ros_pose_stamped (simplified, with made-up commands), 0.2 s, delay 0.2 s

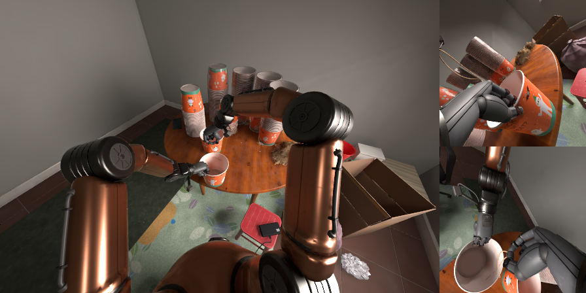R 533 -121 1036, -7 -12 -99, 46 87 -14, 0, tips 15 34 90, 16 43 91, 5 37 54, -9 36 48. L 498 -68 863, 11 -24 -96, -38 89 -27, 0, tips 13 -34 104, 18 -45 105, 3 -41 105, -11 -39 102. Camera 58 -22 1514, 67 -19 -71, -27 -96 0
right_pose: {position: {x: 0.5325, y: -0.1213, z: 1.0360}, orientation: {x: -0.241, y: -0.968, z: 0.068, w: 0.019}}
right_gripper: {position: 0.0000}
right_thumb: {thumb_x: 0.0148, thumb_y: 0.0338, thumb_z: 0.0903}
right_index: {index_x: 0.0165, index_y: 0.0430, index_z: 0.0910}
right_middle: {middle_x: 0.0052, middle_y: 0.0374, middle_z: 0.0540}
right_ring: {ring_x: -0.0086, ring_y: 0.0356, ring_z: 0.0484}
left_pose: {position: {x: 0.4977, y: -0.0679, z: 0.8626}, orientation: {x: -0.199, y: 0.971, z: -0.130, w: 0.032}}
left_gripper: {position: 0.0000}
left_thumb: {thumb_x: 0.0130, thumb_y: -0.0338, thumb_z: 0.1044}
left_index: {index_x: 0.0175, index_y: -0.0448, index_z: 0.1050}
left_middle: {middle_x: 0.0032, middle_y: -0.0412, middle_z: 0.1051}
left_ring: {ring_x: -0.0105, ring_y: -0.0393, ring_z: 0.1025}

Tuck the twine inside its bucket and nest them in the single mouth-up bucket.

right_pose: {position: {x: 0.5329, y: -0.1214, z: 1.0358}, orientation: {x: -0.242, y: -0.968, z: 0.068, w: 0.019}}
right_thumb: {thumb_x: 0.0154, thumb_y: 0.0371, thumb_z: 0.0885}
right_index: {index_x: 0.0169, index_y: 0.0397, index_z: 0.0892}
right_middle: {middle_x: 0.0052, middle_y: 0.0375, middle_z: 0.0540}
right_ring: {ring_x: -0.0085, ring_y: 0.0349, ring_z: 0.0491}
left_pose: {position: {x: 0.4978, y: -0.0680, z: 0.8625}, orientation: {x: -0.200, y: 0.971, z: -0.131, w: 0.031}}
left_thumb: {thumb_x: 0.0122, thumb_y: -0.0411, thumb_z: 0.1020}
left_index: {index_x: 0.0171, index_y: -0.0391, index_z: 0.1029}
left_middle: {middle_x: 0.0035, middle_y: -0.0398, middle_z: 0.1041}
left_ring: {ring_x: -0.0101, ring_y: -0.0376, ring_z: 0.1017}
